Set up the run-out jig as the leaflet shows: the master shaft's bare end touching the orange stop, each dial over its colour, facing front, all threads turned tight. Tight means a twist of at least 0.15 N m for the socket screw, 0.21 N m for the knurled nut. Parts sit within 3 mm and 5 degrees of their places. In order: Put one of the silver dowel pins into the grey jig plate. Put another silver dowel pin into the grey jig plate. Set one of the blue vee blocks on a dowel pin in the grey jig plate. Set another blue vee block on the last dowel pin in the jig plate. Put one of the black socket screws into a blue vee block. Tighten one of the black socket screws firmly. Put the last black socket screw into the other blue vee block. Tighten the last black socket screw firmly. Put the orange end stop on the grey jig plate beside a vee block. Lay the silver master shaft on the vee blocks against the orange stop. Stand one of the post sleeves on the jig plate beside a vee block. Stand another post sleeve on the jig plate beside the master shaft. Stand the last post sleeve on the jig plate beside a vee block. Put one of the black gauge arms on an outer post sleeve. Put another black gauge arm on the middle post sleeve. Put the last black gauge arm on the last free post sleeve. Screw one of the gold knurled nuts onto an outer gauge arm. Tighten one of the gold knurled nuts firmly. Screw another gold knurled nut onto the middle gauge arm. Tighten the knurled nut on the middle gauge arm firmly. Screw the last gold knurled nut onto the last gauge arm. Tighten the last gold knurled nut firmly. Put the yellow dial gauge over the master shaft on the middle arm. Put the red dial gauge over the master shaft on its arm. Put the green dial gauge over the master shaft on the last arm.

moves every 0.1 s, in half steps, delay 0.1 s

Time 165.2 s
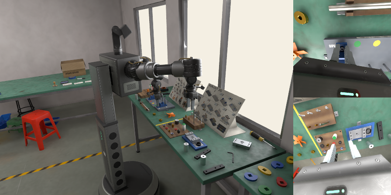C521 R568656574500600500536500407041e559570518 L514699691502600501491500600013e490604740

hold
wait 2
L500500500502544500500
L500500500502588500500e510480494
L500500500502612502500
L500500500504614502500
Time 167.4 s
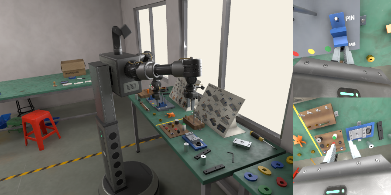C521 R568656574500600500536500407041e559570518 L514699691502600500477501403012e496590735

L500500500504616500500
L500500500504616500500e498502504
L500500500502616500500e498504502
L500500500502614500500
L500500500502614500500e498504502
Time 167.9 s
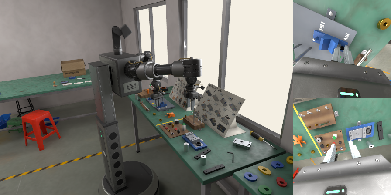C521 R568656575500600500536500407041e559570518 L514699691502600500406502467012e496590735

L500500500502614500500
L500500500502616500500e496508504
L500500500502616500500
L500500500502608500510
L500500500502572500504
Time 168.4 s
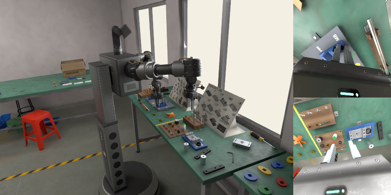C521 R568656575500600500536500407041e559570518 L514699691502600500420501561012e496590734

hold
hold
hold
hold
hold
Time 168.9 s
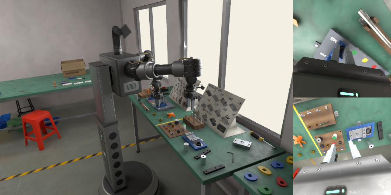C521 R568656574500600500536500407041e559570518 L515699691502600500428501570016e497589734

hold
L498472500
L498450500
L500456502
L500482500500492500500
L500498500500454500500
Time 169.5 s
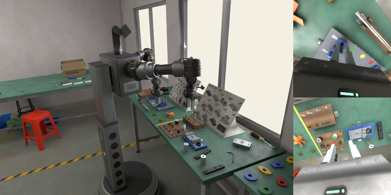C521 R568656574500600500536500407041e559570518 L514692691502600501428501570016e496583735

L500500500498410500500
L500502500498382500500
L500500502498378498500
L500500500498376498500
L500500500498376498500
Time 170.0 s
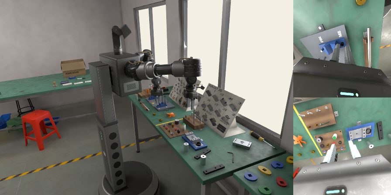C521 R568656574500600500536500407041e559570518 L514692691502600501400502494016e494589738

L500500500496376498500
L500500500498376498500e492520508
L498500500498376500500
L500500498498376500500
L500500500496376500500
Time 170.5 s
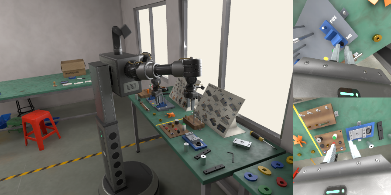C521 R568656574500600500536500407041e559570518 L514692691502600501458502409016e492595740

L500500500498376498500e492518506
L500500502498378498500e500504498
L498500500498378500500e504494496
L498500500496378500500
L500500500498378500500e500496502
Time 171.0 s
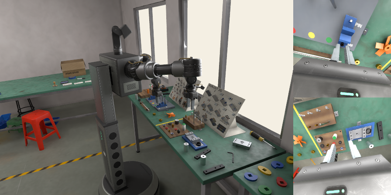C521 R568656574500600500536500407041e559570518 L514692691502600501560499420016e491597741

L500502500498378500500e504492498
L500500500498376498500
L500500500498376498500e498504502
L500498500498376500500e502498498
L500498500496376500500
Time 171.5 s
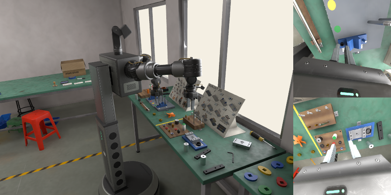C521 R568656574500600500536500407041e559570518 L515692691503600501599497514016e491597740

L498500500496376500500e500498500
L498502500498376500500e502494500
L500500500498376500500
L500500500498378500500e494514504
L500500500498384498500
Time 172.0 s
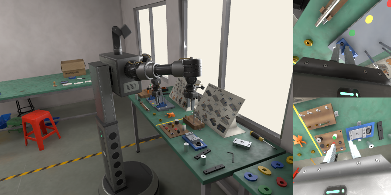C521 R568656574500600500536500407041e559570518 L514692691502600501535499594016e491598741

L500502500498424498500
L498508500498468500500
L500524500
L500538500
L500536500
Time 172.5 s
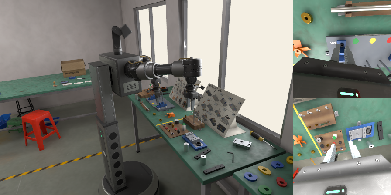C521 R568656574500600500536500407041e559570518 L514695691502600500490500600016e490603741

L500522500500500500484
hold
hold
hold
hold
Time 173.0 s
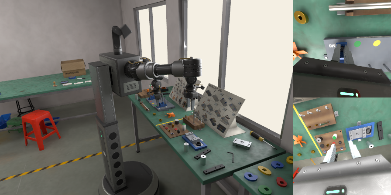C521 R568656574500600500536500407041e559570518 L515699691502600500490500600012e489605740

hold
L498500500502546500500
L498500500502592500500e510478496
L498500500502618500500
L498500500504622500500
L498500500504622500500e513474489
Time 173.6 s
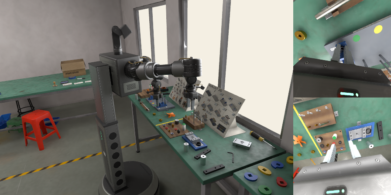C521 R568656574500600500536500407041e559570518 L514699691502600500549499587013e491601740

L500500500504622502500
L500500498502620502500
L500500498502622500500e511474489
L500500500502622500500
L500500500502622500500
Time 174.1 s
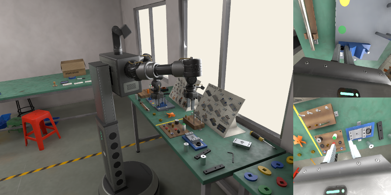C521 R568656574500600500536500407041e559570518 L514699691502600500600498502013e494594737

L500500498502626500500e513472485
L498500500502626502500
L500500500504622500500e504492496
L500500502502622500500
L500500502502620500500e496504506
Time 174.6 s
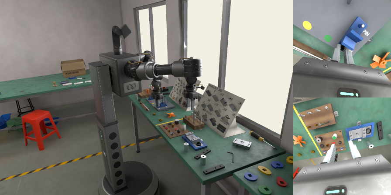C521 R568656574500600500536500407041e559570518 L514699691502600501552500414013e496591735

L502500502502614500500
L500500500502574500500
L500500500500532500500
L498500500500506500500
hold
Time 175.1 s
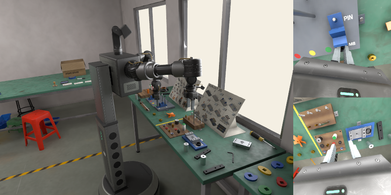C521 R568656574500600500536500407041e559570518 L515699691502600500489501401012e496590735

hold
L498498500
L500496500
L500494500
L500490500
L500488500
L500486500
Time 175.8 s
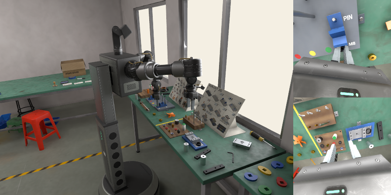C521 R568656575500600500536500407041e559570518 L515699691502600500490501401012e496590734

hold
hold
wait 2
L500494500
L500500500500500500510
L500500500500500500505
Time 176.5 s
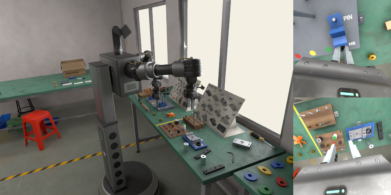C521 R568656575500600500536500407041e559570518 L515699691502600500490501401012e496590734

hold
hold
L498502500
L496502500500492500500
L496502500500482500500
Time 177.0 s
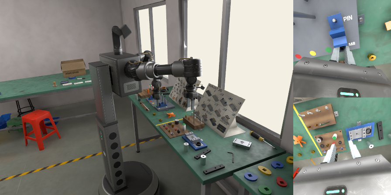C521 R568656574500600500536500407041e559570518 L515699691502600500490501401017e496590735

L498500500500468500500
L500500500500456500500
L500502500500444500500
L500502500498438498500
L500500500498438498500
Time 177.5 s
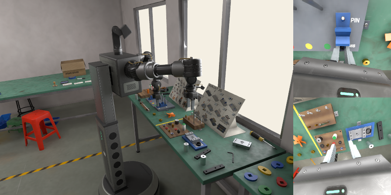C521 R568656574500600500536500407041e559570518 L515699691502600501526500403017e495593736

L498500500498442500500
L500500500500452500500
L500500500500462500500
L500500500500472500500
L500500502500482500483
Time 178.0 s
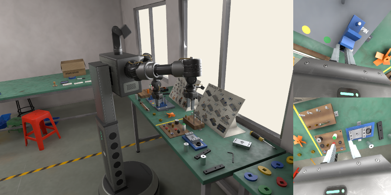C521 R568656574500600500536500407041e559570518 L514699691502600501564499423017e493596737

L500500500
Le502496498
L500500500500500500500
hold
hold
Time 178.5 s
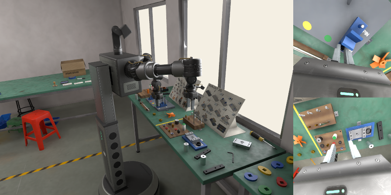C521 R568656574500600500536500407041e559570518 L515699691502600501568499427012e494596737

hold
hold
L500500500500546500500
L500500500502592500500
L500500500502618500500e513472485
L500500500502614500500
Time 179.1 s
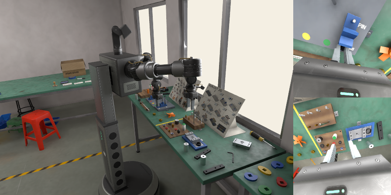C521 R568656574500600500536500407041e559570518 L514699691502600501524500403013e495593736

L500500500502574500500
hold
hold
hold
L500500500500500500510
L500500500500500500505
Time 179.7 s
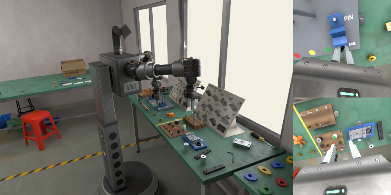C521 R568656574500600500536500407041e559570518 L515699691502600501492501400012e496591735

hold
hold
hold
hold
L498490500
L498468500
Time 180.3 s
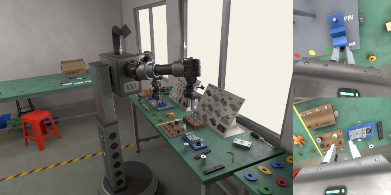C521 R568656574500600500536500407041e559570518 L514699691502600501492501400017e496590735

L498440504
L499414510500496500500
L493408526500488500517e479420527
L487422555498474502500
L478450583498462502500
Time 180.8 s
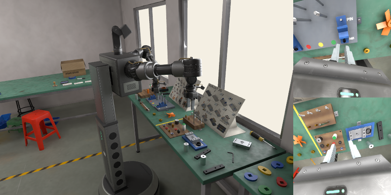C521 R568656574500600500536500407041e559570518 L513680696503600501500501400026e492575741

L473476603498454502500
L471496610498452502500
L472502612498450500500
L471502610500448500500e421496562
L473500607500450500500e421498556
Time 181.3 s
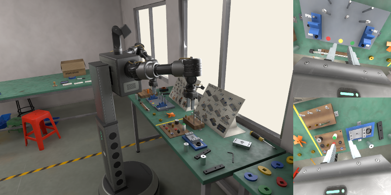C521 R568656575500600500536500407041e559570518 L506677723502600500542499409034e472572760

L473498607500450502500e415516556
L471498610500450502500
L471502610500450502500
L472502612500450500500
L473502607500450500500
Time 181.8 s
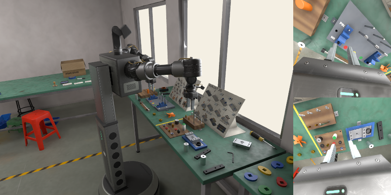C521 R568656575500600500536500407041e559570518 L500677751501600500577499436034e452575772

L471500610500450502500
L473500609500450502500
L473500605500452500500e461502512
L477508593500456500500
L480518577502464500500
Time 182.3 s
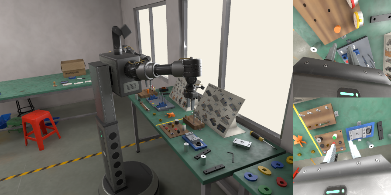C521 R568656575500600500536500407041e559570518 L493678777500600499596499473034e440577776

L485528553502476502500
L493530526502488500500
L500526508
L500514500
hold
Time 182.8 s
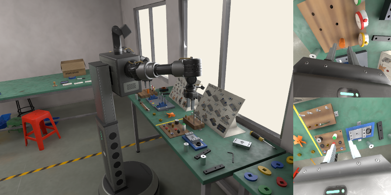C521 R568656575500600500536500407041e559570518 L491684785500600500599500484034e440582776

L500498500500500500500
hold
L500500500
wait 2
L500520498
L500540496
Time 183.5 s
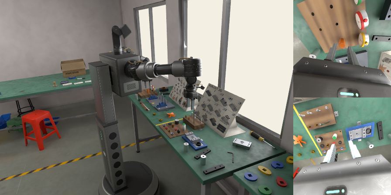C521 R568656574500600500536500407041e559570518 L491685785500600500599500485034e440582776

L500546498
L500536500
L500520500
hold
hold
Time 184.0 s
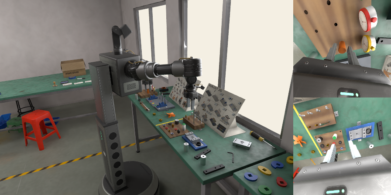C521 R568656575500600500536500407041e559570518 L491692784500600500599500484034e442587776

L498500500500500500466
L500500500
L500500500
hold
hold
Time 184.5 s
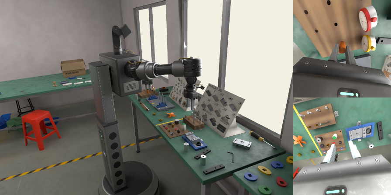C521 R568656574500600500536500407041e559570518 L491692784500600500599500484021e442587776

hold
L500496500
L500482500
L500460500
L500436500
L502418498e486444503
L503406488500498500500
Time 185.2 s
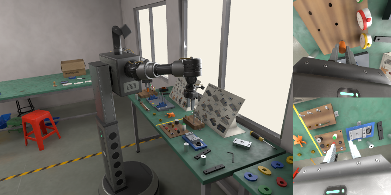C521 R568656575500600500536500407041e559570518 L491683784500600500599500484021e439580776

L509406472500494502500
L517430441500488502500
L526462415500482502500
L529494398500478500500
L529516400500478500500
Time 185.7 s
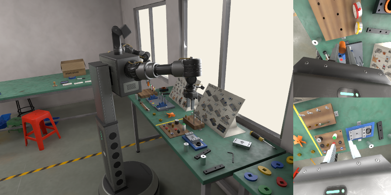C521 R568656574500600500536500407041e559570518 L495667771500600500600500494021e441572775

L524548415498482500500e549528488
L517574441498488500500e545544488
L508588468e534552490
L503584488500496500500
L500562498
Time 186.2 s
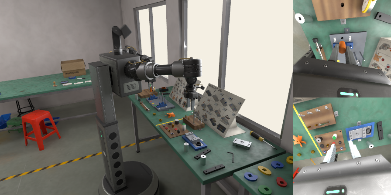C521 R568656574500600500536500407041e559570518 L500682755499600500600501506021e451583773

L500540500500500498500
L498518500
hold
hold
L500498500
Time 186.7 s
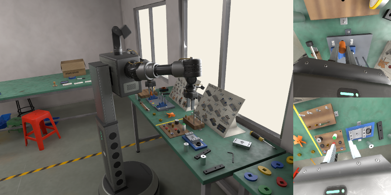C521 R568656575500600500536500407041e559570518 L500690755500600500600500506021e452586772

hold
hold
hold
L500498498
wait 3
L500506500
L500514500
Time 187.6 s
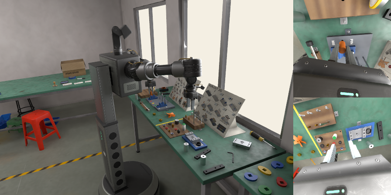C521 R568656574500600500536500407041e559570518 L500690755500600500600500506021e452587772

L500518500
L500518500
L500518500
L500518498
L500512498
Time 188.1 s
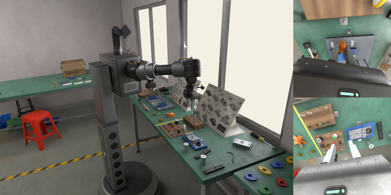C521 R568656575500600500536500407041e559570518 L500695755500600500600500506021e453590772

hold
hold
L500502498500500500510
L500502498500500500509
hold
L500502500
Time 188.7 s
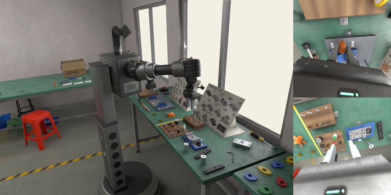C521 R568656574500600500536500407041e559570518 L500696755500600500600500506030e453590771

L500488502
L500466500
L500436498
L498410496500498500500e484440507
L489404487500488500496e480434507
